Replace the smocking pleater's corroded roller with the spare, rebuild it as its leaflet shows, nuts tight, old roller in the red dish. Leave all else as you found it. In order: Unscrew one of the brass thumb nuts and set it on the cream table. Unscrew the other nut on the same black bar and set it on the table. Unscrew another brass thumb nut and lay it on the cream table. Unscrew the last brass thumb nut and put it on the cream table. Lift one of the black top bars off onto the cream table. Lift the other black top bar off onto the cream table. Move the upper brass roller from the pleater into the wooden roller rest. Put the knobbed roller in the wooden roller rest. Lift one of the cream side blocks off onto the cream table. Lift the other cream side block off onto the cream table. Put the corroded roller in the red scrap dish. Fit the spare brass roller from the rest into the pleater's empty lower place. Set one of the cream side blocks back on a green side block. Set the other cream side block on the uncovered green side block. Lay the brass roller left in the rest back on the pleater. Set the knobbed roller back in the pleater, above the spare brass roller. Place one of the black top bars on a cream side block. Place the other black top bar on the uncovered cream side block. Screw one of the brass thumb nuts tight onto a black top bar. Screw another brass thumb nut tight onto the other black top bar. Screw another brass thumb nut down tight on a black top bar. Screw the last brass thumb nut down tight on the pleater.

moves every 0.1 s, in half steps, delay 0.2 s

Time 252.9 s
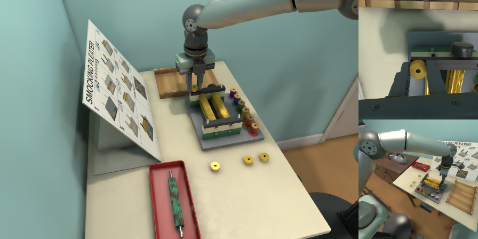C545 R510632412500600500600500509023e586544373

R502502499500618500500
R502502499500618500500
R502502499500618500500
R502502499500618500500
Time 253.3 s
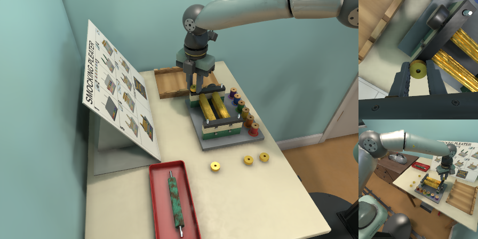C545 R510632412500600500569500428023e584546367

R500502500500610500500
R500502500500568500500
R500502500500524500500
hold
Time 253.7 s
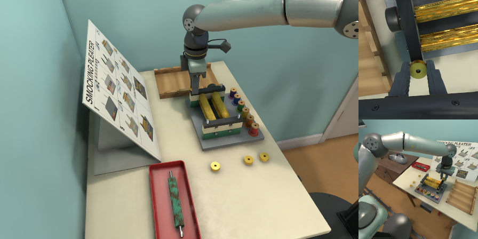C545 R510632412500600500502500400023e582548363

hold
R499500498500450500512
R499500498500400500500
R500500500500384500500
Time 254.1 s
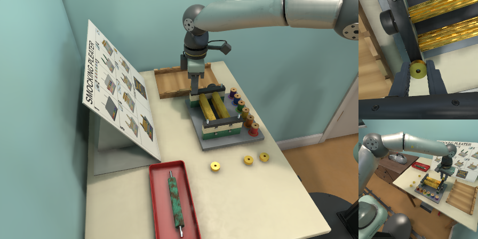C545 R510632412500600500526500403035e582548363

R501498502500382500500
R501498502500382500500
R500500500500382500500
R500500500500382500500
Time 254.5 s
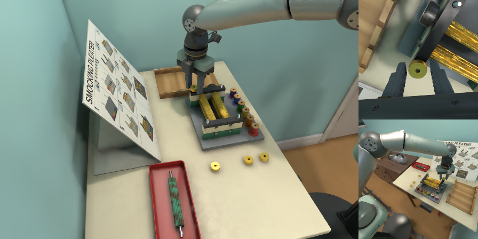C545 R511632412500600500586500450035e585545369

R500500500500382500500
R500500500500382500500
R500500500500382500500
R500500500500382500500
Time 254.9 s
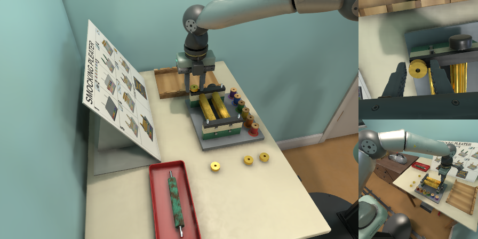C545 R511632412500600500593500537035e587544374

R500500500500382500500
R500500500499384498500
R500500500499384498500
R500500500500382500500
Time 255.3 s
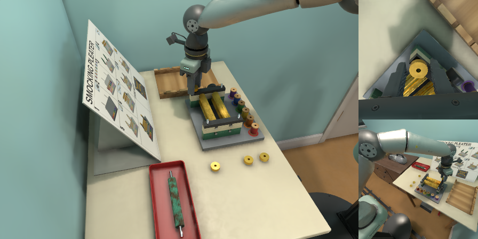C545 R510632412500600500530500596035e590543380

R500500500500382500500
R500500500500382500500
R500500500500382500500
R500500500500382500500
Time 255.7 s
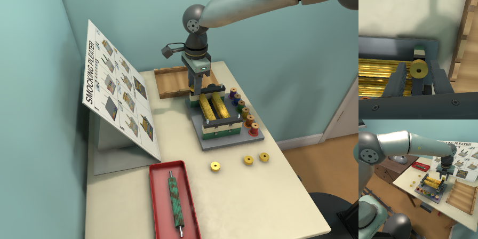C545 R510632412500600500444500583035e592544386

R500500500500382500500
R500500500500382500500
R500500500500382500500
R500502500500382500500
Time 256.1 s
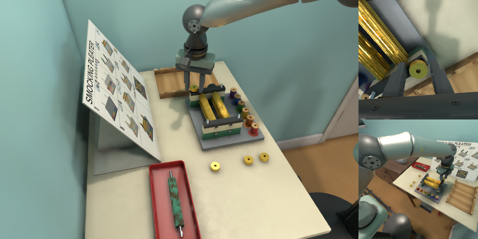C545 R510632412500600500400500496035e594545392

R500500500500400500465
R500500500498482501500
R500500500498570501500
R500500500500610500500
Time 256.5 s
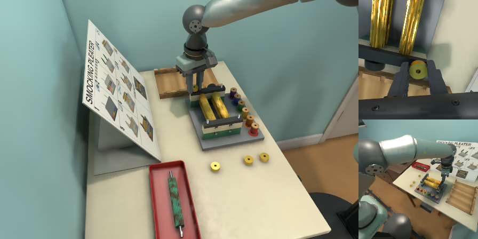C545 R511632412500600500412500452025e595546396

R500500500500618500500
R500500500500620500500
R500500500500620500500
R500500500500618500500
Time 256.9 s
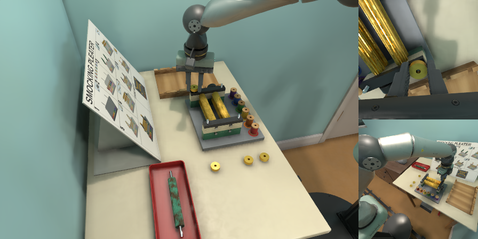C545 R510632412500600500406500535025e593544390

R500500500500618500500e492496479
R502500499500618500500
R502500499500618500500
R502500499499618498500
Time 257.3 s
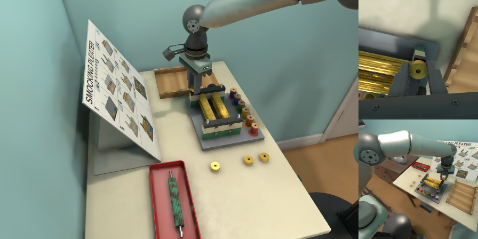C545 R510632412500600500481500598025e591543385

R502500499499618498500
R502500499500618500500
R502500499500616500500
R502500499499618498500
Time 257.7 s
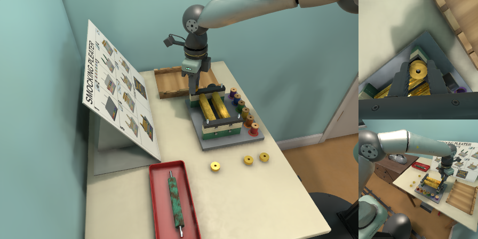C545 R510632413500600500565500576025e589543379

R501500497500618500500
R501500497500618500500
R501500497498618501500
R501500497500618500500
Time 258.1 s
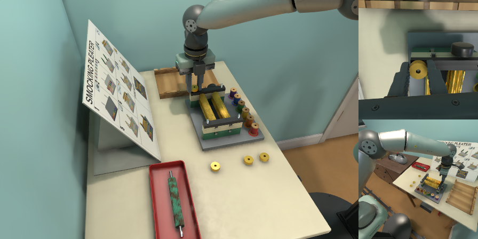C545 R510632413500600500600500508025e586544373

R501500497500618500500
R499500498498618501500
R499500498500616500500
R499500498500616500500
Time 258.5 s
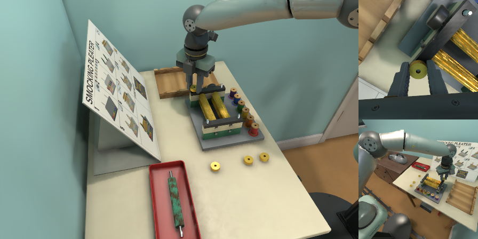C545 R511632413500600500568500427025e584546367

R499500498500610500500
R499500498500568500500
R499500498500524500500
hold
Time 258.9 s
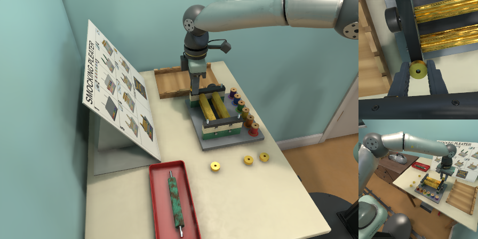C545 R511632412500600500502500400025e582548362

hold
R499500498500450500510
R499500498500400500500
R499500498500380500500
